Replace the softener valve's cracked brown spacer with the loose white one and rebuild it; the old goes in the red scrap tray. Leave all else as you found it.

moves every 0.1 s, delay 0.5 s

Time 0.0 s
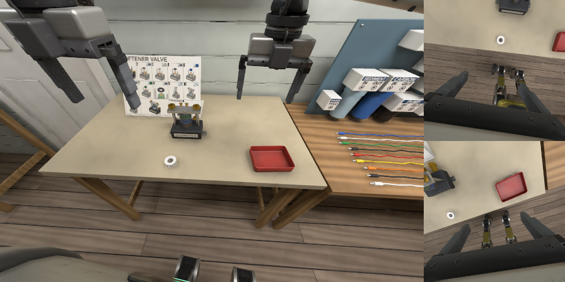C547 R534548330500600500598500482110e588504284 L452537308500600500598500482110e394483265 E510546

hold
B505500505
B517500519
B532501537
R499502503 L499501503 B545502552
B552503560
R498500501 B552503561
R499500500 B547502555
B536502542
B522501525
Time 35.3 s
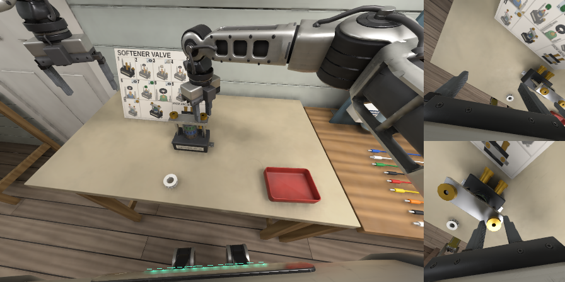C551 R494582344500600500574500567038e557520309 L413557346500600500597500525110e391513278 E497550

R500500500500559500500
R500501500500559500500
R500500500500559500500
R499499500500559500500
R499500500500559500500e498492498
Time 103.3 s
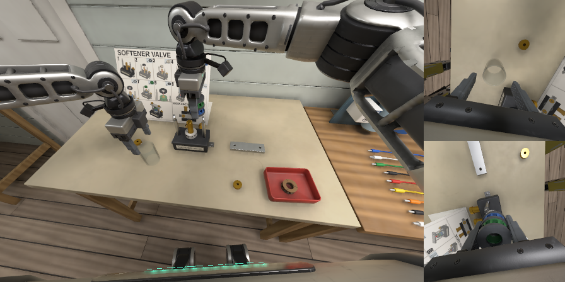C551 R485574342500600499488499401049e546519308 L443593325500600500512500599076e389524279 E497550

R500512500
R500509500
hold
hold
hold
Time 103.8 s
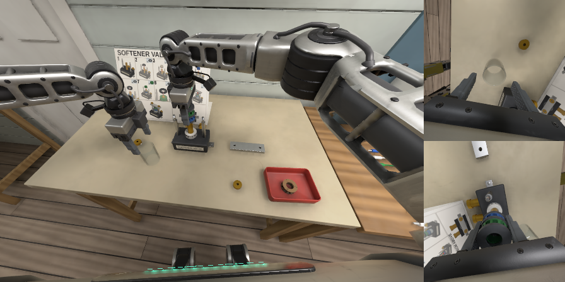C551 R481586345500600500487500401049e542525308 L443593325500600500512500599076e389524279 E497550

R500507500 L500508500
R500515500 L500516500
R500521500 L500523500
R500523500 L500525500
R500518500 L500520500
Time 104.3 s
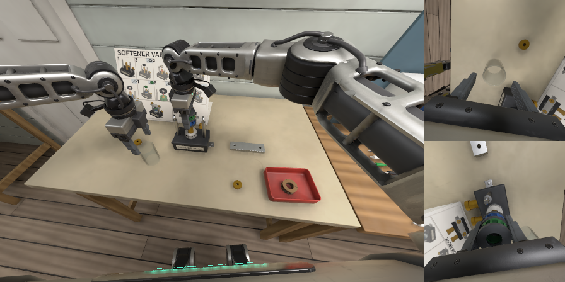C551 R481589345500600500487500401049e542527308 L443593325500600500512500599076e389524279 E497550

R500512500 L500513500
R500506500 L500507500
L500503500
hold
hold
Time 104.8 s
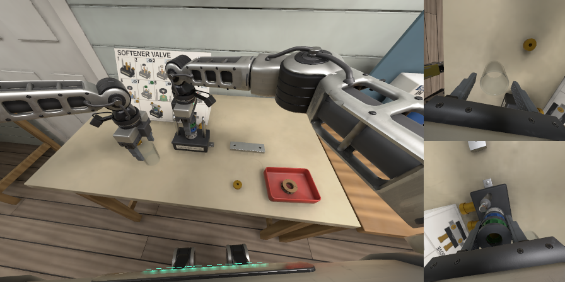C551 R481599345500600500487500401049e541532308 L443604325500600500512500599076e390529280 E497550

R500501500500500500519 L500500500500500500460
L500500500500500500460
L500500500500500500460
L500500500500500500490
R500498500 L500500500500500500490
R500491500 L500500500500500500490
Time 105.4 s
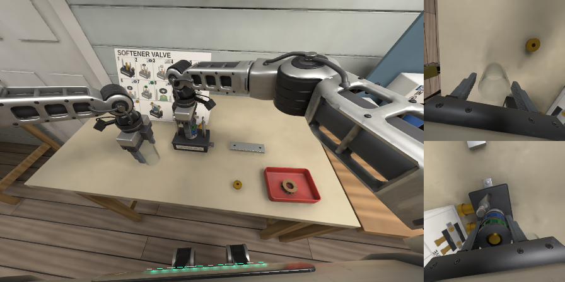C551 R481601345500600500487500401049e541533308 L443606325500600500512500599074e390530280 E497550

R500482500
R500471500
R501462500
R500460500
R501462499500500500490 L500498500
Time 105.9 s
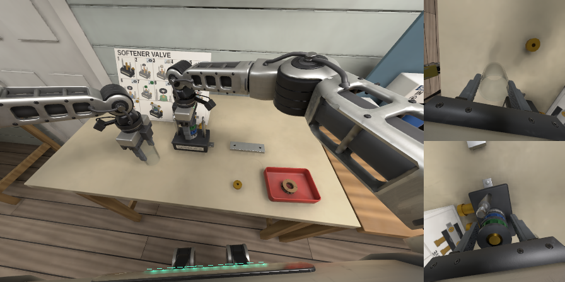C551 R481600345500600500487500401068e541532308 L443606325500600500512500599057e390530280 E497550

R509471499 L500492500
R521481498 L500483501
R538492496 L502468501
R551501494 L503454502
R556509493 L508446504e503477501
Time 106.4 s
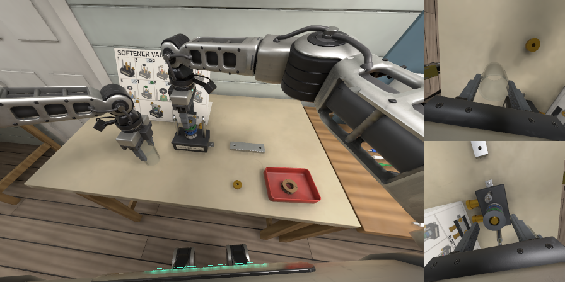C551 R481582345500600500487500401067e543522308 L443606325500600500512500599057e390529280 E497550

R556515493 L513444507e510474507
R555521494499499500500 L520447511e517476513
R554525494 L528451515e525479519
R550529494 L536459520e533479523
R546534495 L542468523
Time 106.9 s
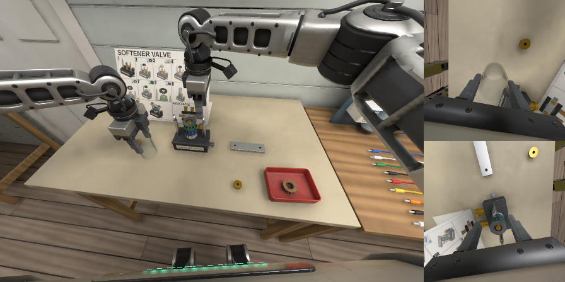C551 R499576343500600501487501401058e566519308 L444589325500600501512499599057e390522279 E497550

R537541496e527515487 L547481526
R527544497e516516492 L549493527
R515536498 L542508523
R505524499 L531519518
R500512500 L516526510
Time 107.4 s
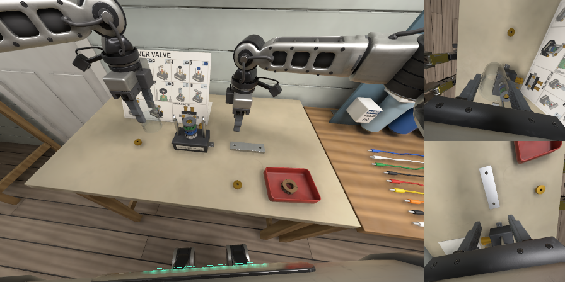C551 R528589339500600500488500401058e591525301 L459563333500600500512500599057e405510290 E497550

R499504500 L504527504
R499501500 L499523500
L499518500
L500514500
L500510500
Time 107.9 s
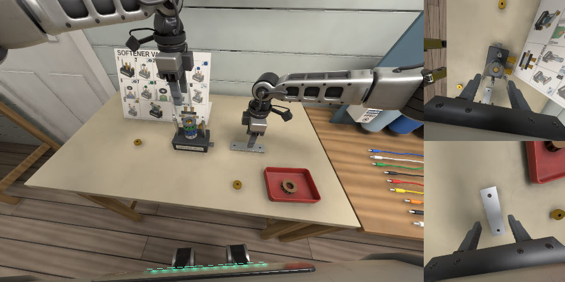C551 R538608338500600500488500401058e595532299 L481565345500600500512500599057e425512300 E497550

L500506499
hold
hold
hold
R500506500 L500506500
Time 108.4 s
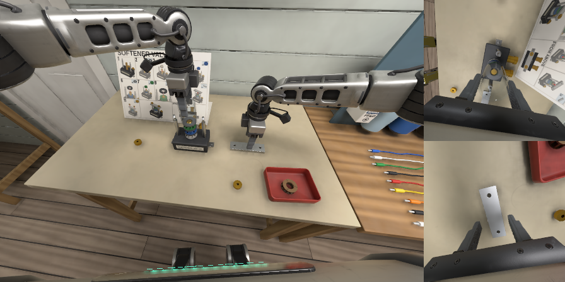C551 R538608338500600500488500401058e594532299 L481575345500600500512500599057e424517301 E497550

R500512500 L500514501
R501518500 L500522500
R500520500 L500527500
R500517500 L500527500
R500511500 L500524500
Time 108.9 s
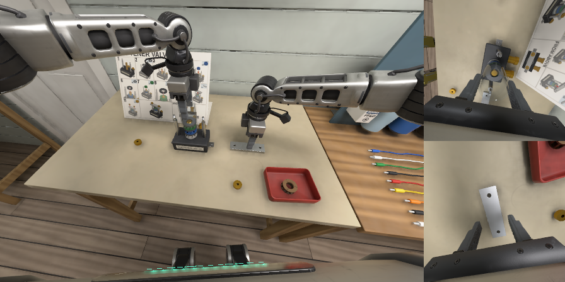C551 R538609338500600500488500401058e594532299 L481577345500600500512500599057e424517301 E497550

R500505500 L499518500
R500502500 L500512500
L500505500
hold
hold
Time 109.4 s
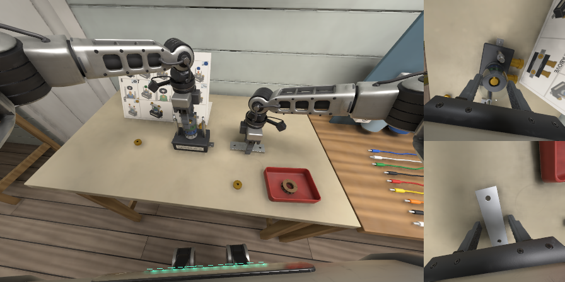C551 R538618338500600500488500401058e593537299 L481591345500600500512500599057e425524302 E497550

R500500500500500500460 L500501500500500500519
R500500500500500500460
R500500500500500500460
hold
L500495500
L500487500
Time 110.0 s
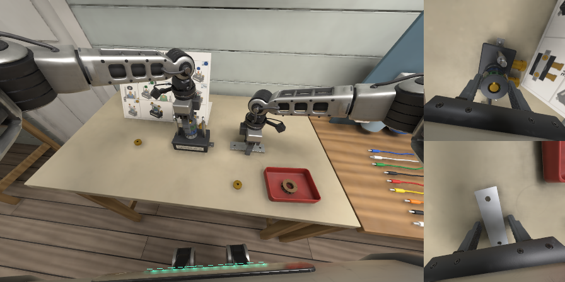C551 R538618338500600500488500401056e593537299 L481593345500600500512500599060e425526302 E497550

R500496500 L500477500
R500490500 L500467500
R499476501 L497464500500495500470
R497461500 L493470500500485500500e496481496
R493450501 L484479499499472500500
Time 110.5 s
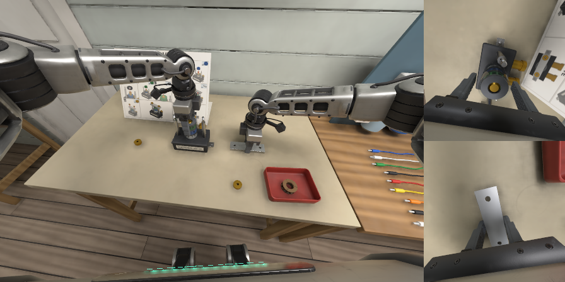C551 R538618338500600500488500401039e593537299 L481592345500600500512500599076e425524302 E497550

R488446502 L471487499499458500500
R480448502e489474505 L462495500500450500500
R471451503 L460500500500447500500
R463456504 L461503500500447500500
R457463505 L462505500500447500500
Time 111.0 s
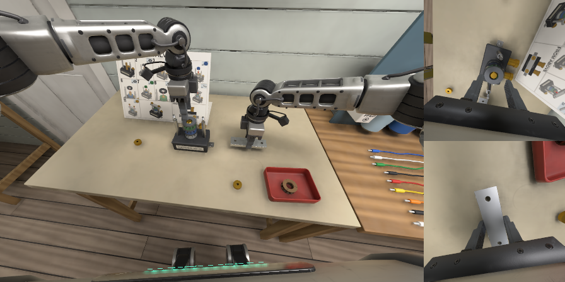C551 R537605338500600500488500401039e594530299 L479576345500600500496500600046e422515299 E497550

R452471506 L462508499500447500500
R448479506 L462511499500447500500e480500487
R445486507501501500500 L463514500500447500500e483499488
R443494507 L464516500499448500500e484502488
R446502507 L466518500499448500500e486507490
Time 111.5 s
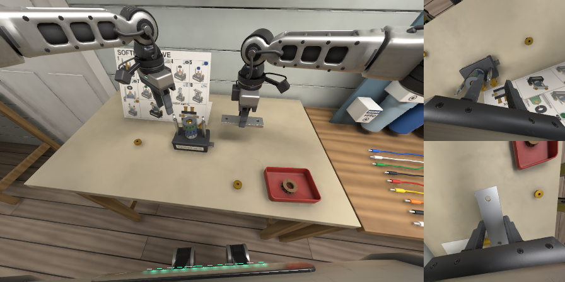C551 R522579340500600500488500401039e582518304 L458575345500600500416500555046e407514292 E497550

R451511506 L468521500500447501500
R465516504 L470525499500447501500
R485518503 L474529499500447500500
R498514502 L480532500500448500500
L487535500500448501500
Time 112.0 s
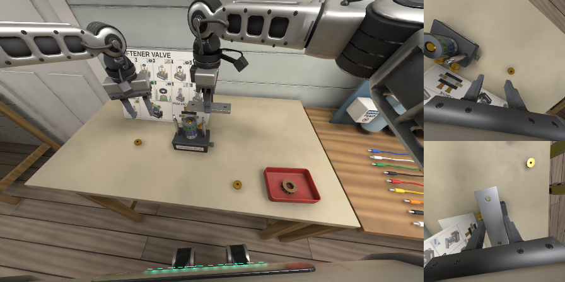C551 R493571344500600500487500401039e552517308 L438582345501600500409501459046e397516286 E497550

R501501500 L492532500500458501500
L497524500500476500500e503508504
L499515500500490500500e503503503
L500507500
L500502500
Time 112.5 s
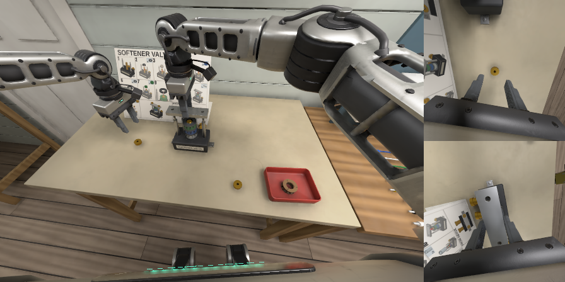C551 R481578345500600500487500401039e542521307 L424597345500600500485500401046e394523283 E497550

hold
hold
R500505500 L500506500
R499509499 L500513499
R499512499 L500519499
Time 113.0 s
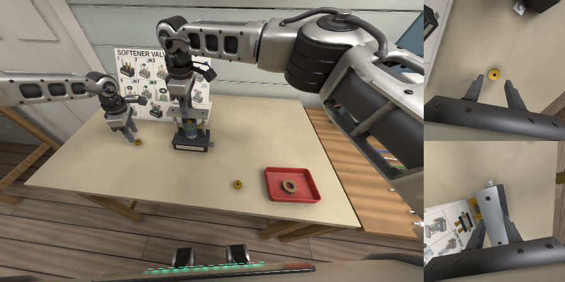C551 R481578345500600500487500401039e542521307 L423607345500600500518500402046e395525285 E497550

R500512500 L500522500
R500512500 L501518500
R500510500 L500511500
R500505500 L500505500
L500503500
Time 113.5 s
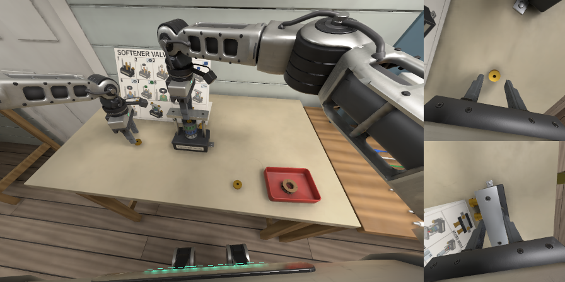C551 R481581345500600500487500401039e542522308 L423611345500600500518500402046e395527285 E497550

L500501500
hold
hold
R500501500499499500519 L500499500500500500460
L500500500500500500460
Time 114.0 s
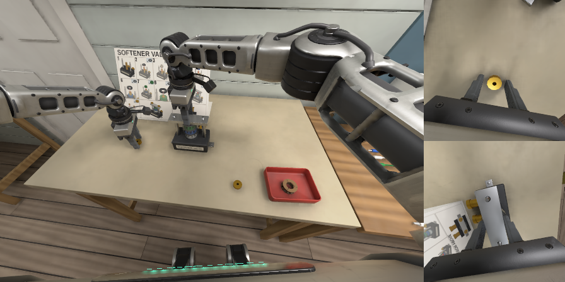C551 R481586345500600500487501401039e542525308 L423618345500600500518500402046e397530287 E497550

R500501500500500500500 L500500500500500500462
hold
hold
hold
R500495500 L500497500
R500486500 L500491500
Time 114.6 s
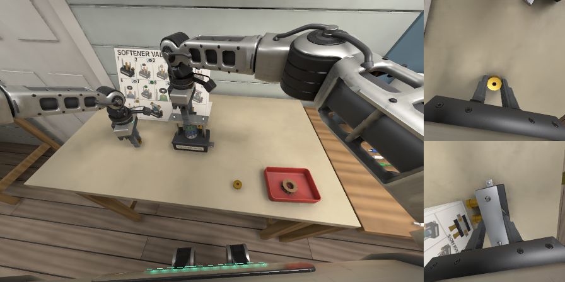C551 R481586345500600500488500401039e542525308 L423618345500600500518500402027e396530287 E497550

R500478500500497500488 L502479500
R500475499500490500500 L504465500500498500500
R508479491500480500500 L509457501500497500500
R521488477500468500500 L516459501500498500500
R531496467500460500500 L522461501500498500500
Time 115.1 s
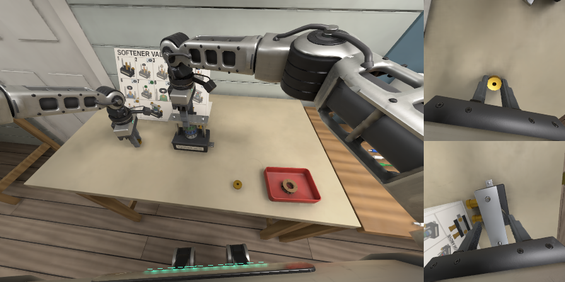C551 R481584345500600500488500401058e542523308 L423617345500600500518500402027e396529286 E497550

R535502462500453500500 L530462501500497500500e511478506
R536507460499448500500 L537463501500497500500e516479510
R536512459499445499500 L542466502500497500500e520482512
R535516459499445499500 L546470502500497500500
R535519460499445500500 L548475502499497500500
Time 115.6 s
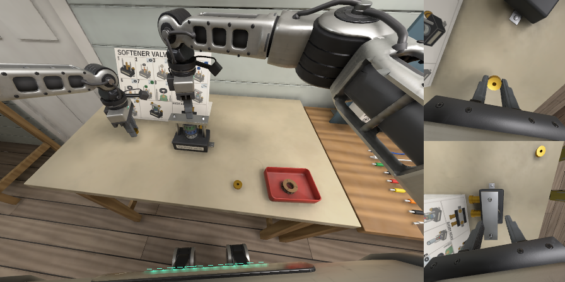C551 R487575339500600500525500403046e555518308 L428598345500600500521500402027e396520285 E497550

R534523462499444500500e537509489 L549480502500497500500
R532528464499444499500 L545488502500497499500
R529532466500445499500 L535497502500497499500
R524538472499446499500 L520506502
R519542479499450499500 L506512501
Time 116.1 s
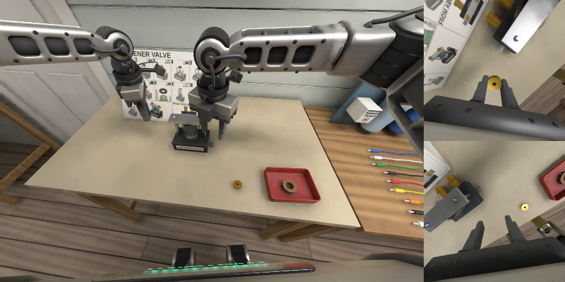C551 R506580317500600501595500468046e579522305 L450579346499600500527501404027e408511292 E497550

R510536489500466500500 L500509500
R503525496500483500500
R500513499500493500500
hold
R500500501 L499500500
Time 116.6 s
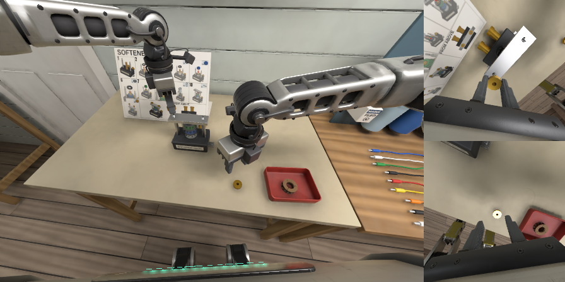C551 R521598299500600500575500566046e592530300 L468576347500600500531500405027e418510297 E497550

hold
hold
hold
L500504500
L501508500
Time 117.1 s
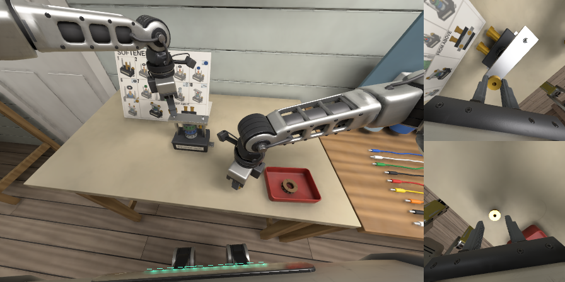C551 R523607297500600500556500583046e593534299 L468578347500600500531500405027e417510297 E497550

L501509500
L500508500
L500505500
hold
R500501500 L501504500
hold
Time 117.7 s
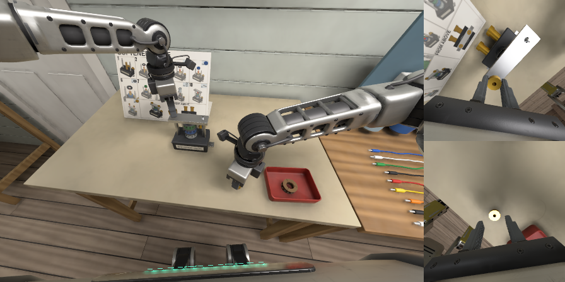C551 R523607297500600500557500582046e593534299 L468580347500600500531500405027e418512297 E497550

L501504500500503500500
L501504500500516500500
L501504500500532500500
L501504500500546500500
L501504500500555500500
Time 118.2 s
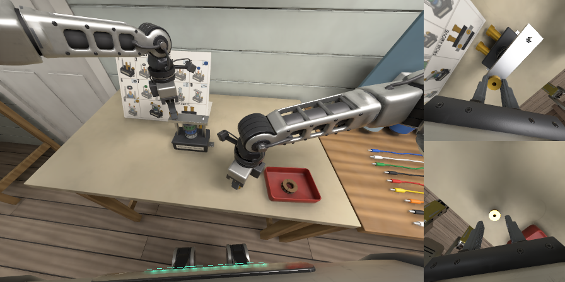C551 R523607297500600500557500582046e593534300 L468581347500600500531500405027e418512297 E497550

L501504500500559500500e499504501
L501504500500560500500
L501504500500560500500
L501504499500560500500
L500504499500560500500
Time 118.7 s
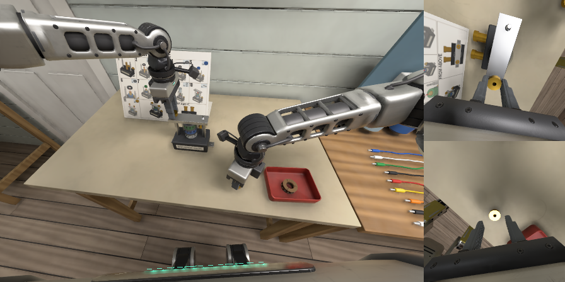C551 R523607297500600500557500582046e593534300 L468581347500600500467500405027e417514298 E497550

L500504499500560500500
L500504500500560500500
L500504500500560500500
L500504500500560500500e499504500
L500504500500560500500e499503500
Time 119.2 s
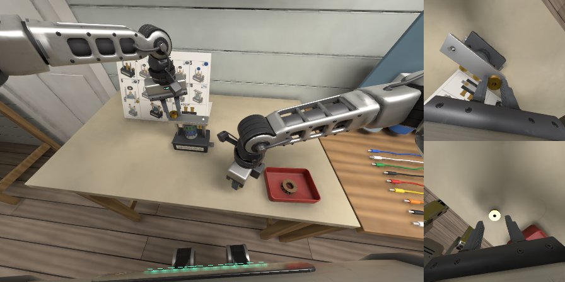C551 R523608297500600500557500582046e593534300 L468582347500600500401500488027e416517298 E497550

L500504500500560500500e499503500
L500504500500560500500
L500504500500560500500
L500504500500560500500
L500504500500560500500
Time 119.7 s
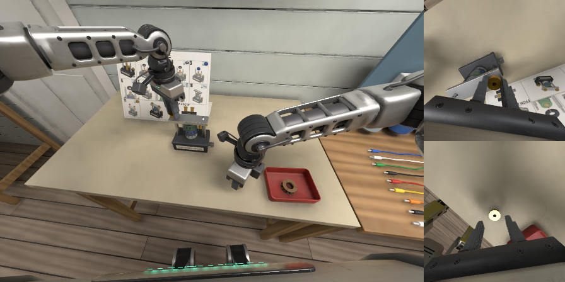C551 R523608297500600500557500582046e593534300 L468582347500600500446500584027e415519298 E497550

L500504500500560500500
L500504500500560500500
L500504500500560500500
L500504500500560500500e500501500
L501504500500559500500
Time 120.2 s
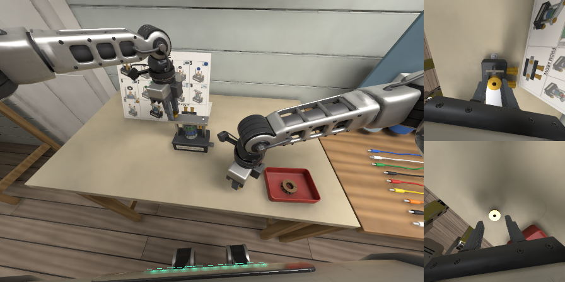C551 R523608297500600500557500582046e593534300 L468582347500600500552500585027e415522298 E497550

L501504500500551500500
L501504500500541500500
L501504500500524500500
hold
hold
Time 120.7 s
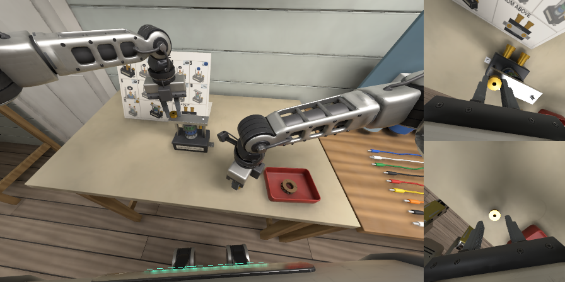C551 R523608297500600500557500582046e593534300 L468582347500600500600500491027e415523298 E497550

hold
L501504500500501500511
hold
hold
hold
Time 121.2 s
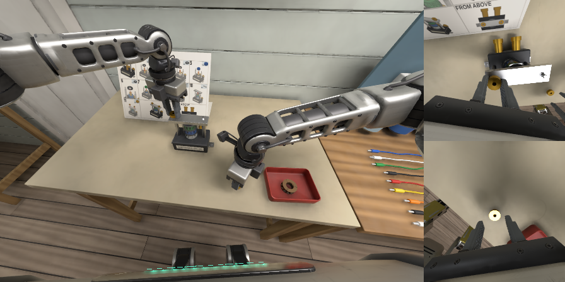C551 R523608297500600500557500582046e593534300 L468582347500600500589500454027e415523298 E497550

L499500500500491500500
L499500501500476500500
L499500500500461500500
L500499500500449500500
L500499500500443500500
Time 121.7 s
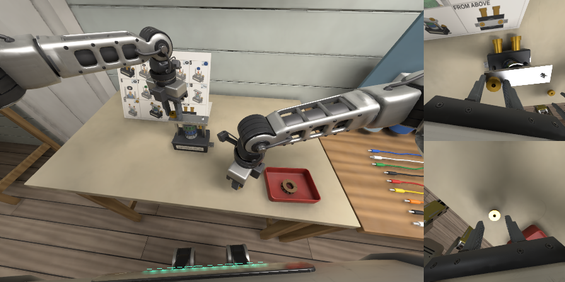C551 R523608297500600500557500582046e593534300 L468583347500600500589500454038e415524298 E497550

L500500500500441500500e500493499
L500500500500441500500
L500499500500441500500
L500500499500441500500
L499500499500441500500
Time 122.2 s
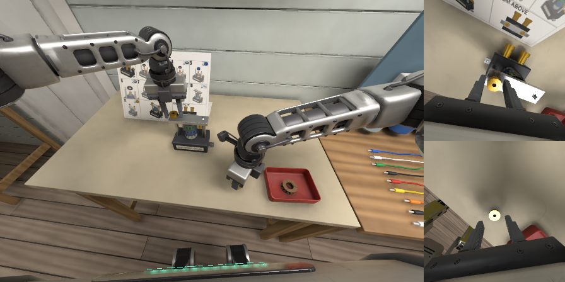C551 R523608297500600500557500582046e593534300 L468583347500600500596500528038e415523298 E497550

L500500500500441500500
L500500500500441500500
L500499500500441500500
L500499500500441500500
L500500500500440500500e502493500
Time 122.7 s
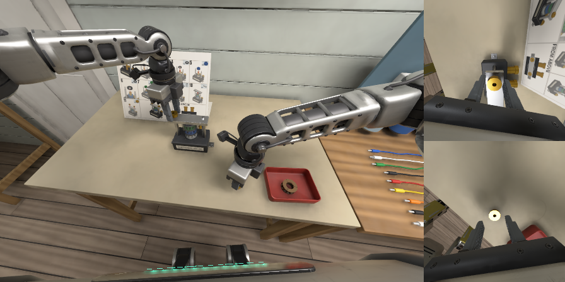C551 R523607297500600500557500582046e593534300 L468583347500600500517500599038e415521298 E497550

L501500500500440500500
L501499499500441500500
L500499499500441500500
L499500500500441500500
L500500501500441500500
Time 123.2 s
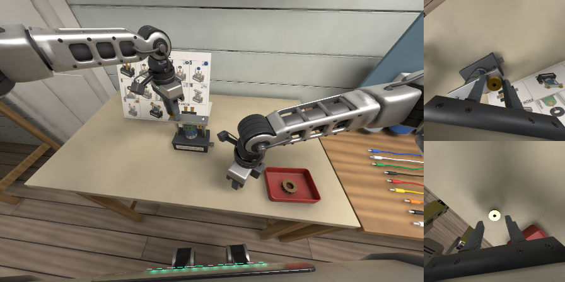C551 R523607297500600500557500582046e593534300 L468582347500600500418500558038e416519298 E497550

L500500501500441500500
L500500500500441500500e503492500
L500499500500441500500
L500499500499441500500
L500500500499445500500
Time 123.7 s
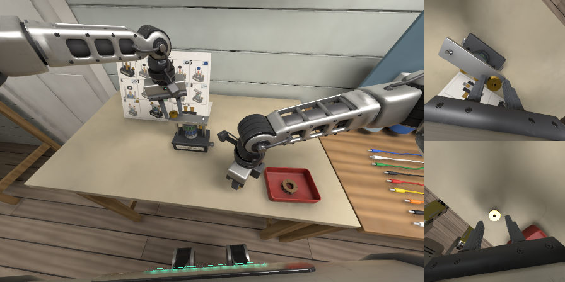C551 R523607297500600500557500582046e593534300 L468582347500600500412500452038e416516297 E497550

L500500500500454500500
L501500500500469500462
L500500500500486500500
hold
hold
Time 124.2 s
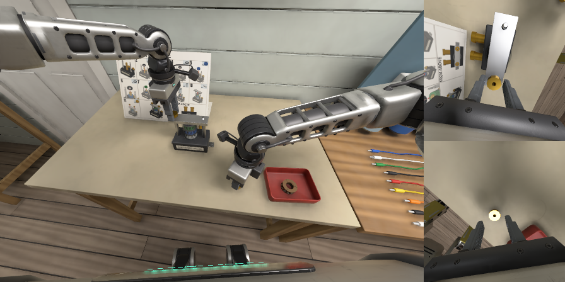C551 R523608297500600500557500582046e593534300 L468582347500600500503500400038e417513297 E497550

L500500500500510500500
L500500500500525500500
L500500500500540500500
L500500500500552500500
L500500500500557500500
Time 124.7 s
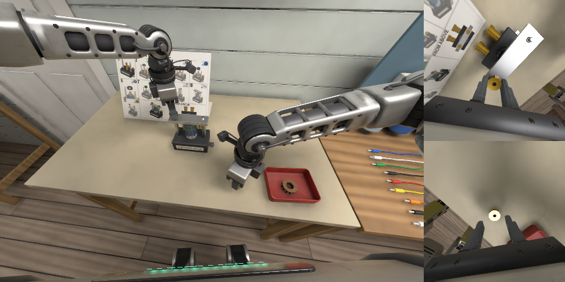C551 R523608297500600500557500582046e593534300 L468582347500600500531500405027e417513297 E497550

L500500500500559500500
L500500500500559500500e499502500
L500500500500559500500
L500500500500559500500
L500500500500560500500
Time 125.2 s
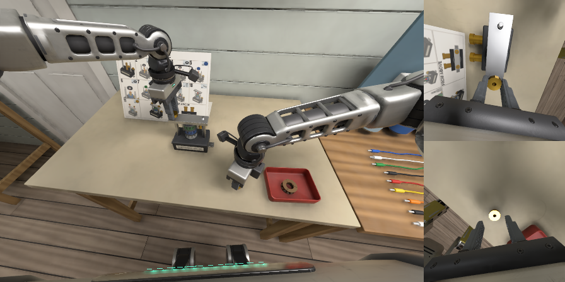C551 R523608297500600500557500582046e593534300 L468582347500600500455500411027e417515298 E497550

L500500500500560500500
L500500500500559500500
L500500500500559500500
L501500500500559500500
L501500500500559500500e500501500
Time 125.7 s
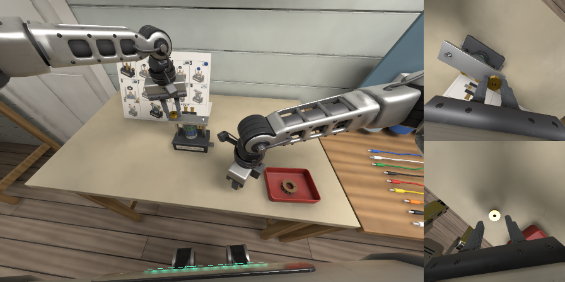C551 R523608297500600500557500582046e593534300 L468582347500600500400500502027e416518298 E497550

L501500500500560500500
L501500500500560500500
L501500500500559500500
L501500500500559500500
L501500500500559500500
